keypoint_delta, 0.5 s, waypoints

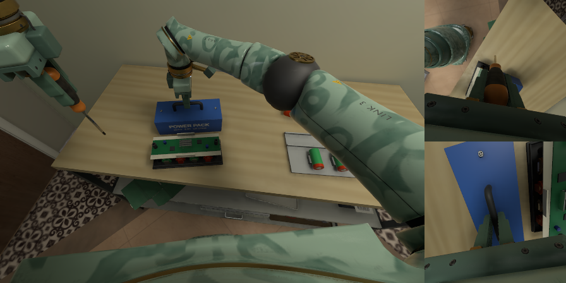R -88 411 423, 0 100 0, 7 0 -100, 12. L -297 230 263, 0 100 0, -27 0 96, 28. Base. Camera 521, 0 84 54, 100 0 0

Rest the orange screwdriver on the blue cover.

R500485498495500566505500434 L500499500508501473493501527 B500500500
